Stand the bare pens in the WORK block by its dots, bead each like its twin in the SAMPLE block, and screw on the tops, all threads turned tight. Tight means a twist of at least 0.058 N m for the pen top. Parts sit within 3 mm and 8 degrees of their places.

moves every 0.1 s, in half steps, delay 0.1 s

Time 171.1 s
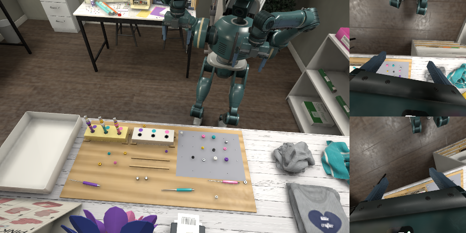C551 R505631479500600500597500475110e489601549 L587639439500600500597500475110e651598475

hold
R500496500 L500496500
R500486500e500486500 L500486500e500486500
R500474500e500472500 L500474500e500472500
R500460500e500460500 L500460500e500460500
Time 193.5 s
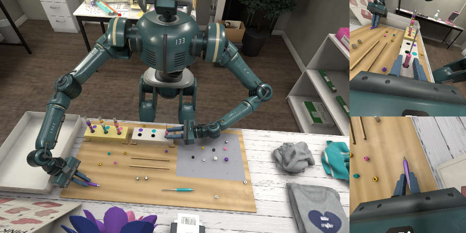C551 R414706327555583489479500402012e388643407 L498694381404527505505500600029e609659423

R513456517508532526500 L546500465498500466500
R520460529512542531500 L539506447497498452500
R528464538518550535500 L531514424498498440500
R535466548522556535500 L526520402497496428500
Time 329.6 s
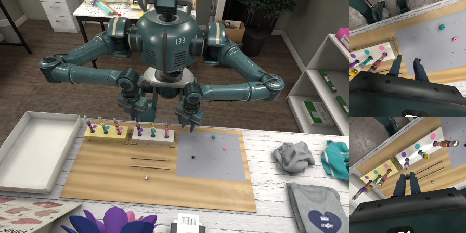C551 R462667383500600500595500468013e390619401 L519680379500600500585500448032e594626392

hold
R500502500
hold
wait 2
R502514504
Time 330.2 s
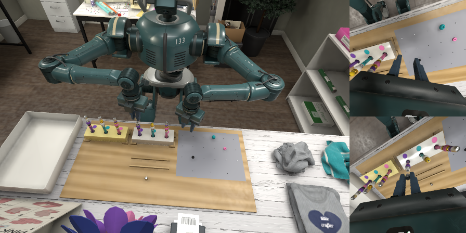C551 R462667383500600501595500469013e390619401 L519680379500600500585500448032e594626392

R502528506
R502528504
R502518502
R500512500
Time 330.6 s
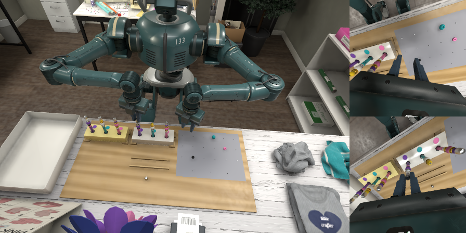C551 R463672384500600501595501469013e390621401 L519680379500600500585500448032e594626392

R500510500498506500500
R500506500498546500500e500494500
R500506500500592500500
R500506500502616500500
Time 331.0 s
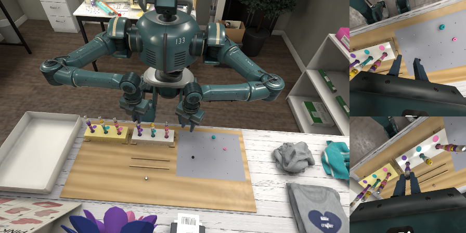C551 R463673384500600500590500457013e390621401 L519680379500600500585500448032e594626392

R500506500500620500500
R500506500500620500500
R500506500500620500500e498496500
R500506500500620500500
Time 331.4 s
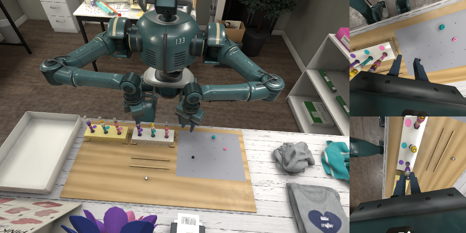C551 R463673384500600500528500404013e390622401 L519680379500600500585500448032e594626392

R498506500500620500500
R498506500500618500500
R498506500500620500500
R500506500500622500500
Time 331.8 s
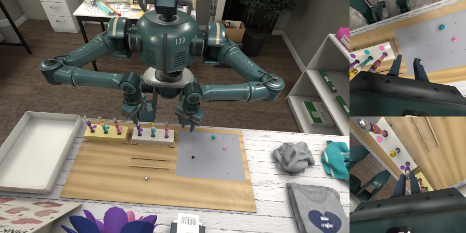C551 R463673384500600500446500416013e390621401 L519680379500600500585500448032e594626392

R500506500500622500500e498498500
R500506500500620500500
R498506500500618500500
R498506500500620500500
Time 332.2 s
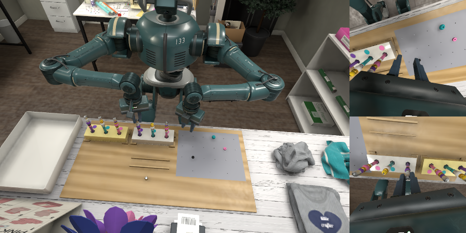C551 R463673384500600500400500497013e390621401 L519680379500600500585500448032e594626392

R498506502502620500500e500498500
R500506502502620500500
R500506500500620500500 L500502500
R500506500500620502500
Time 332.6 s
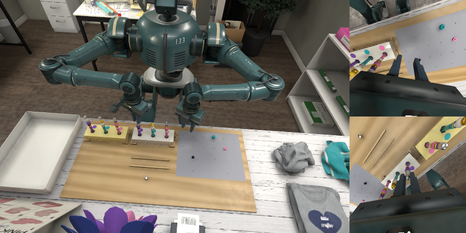C551 R463673384500600500425500567013e390620401 L519680379500600500585500448032e594626392

R498506500500612502500
R498506500500574500500
hold
R500504500502506500500
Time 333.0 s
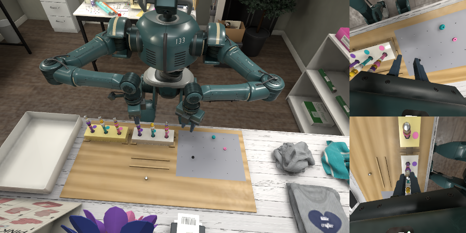C551 R463673384500600500489500599013e390621401 L520680380500600500585500448032e594626392

hold
hold
hold
R500506500500500500512
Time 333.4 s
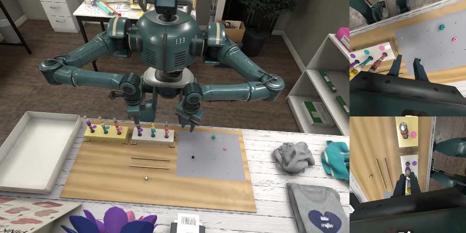C551 R463673384500600500492500600013e390621401 L519680380500600500585500448032e594626392

hold
R500502500
hold
R500498500500492500500
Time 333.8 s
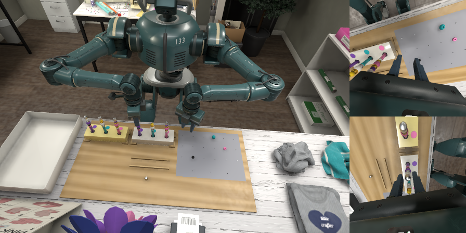C551 R463674384500600500492500600025e390621401 L519680379500600500585500448032e594626392

R500498500500450500500e500494498
R500496500500406500500
R500496500500382500500
R500498500500378500500
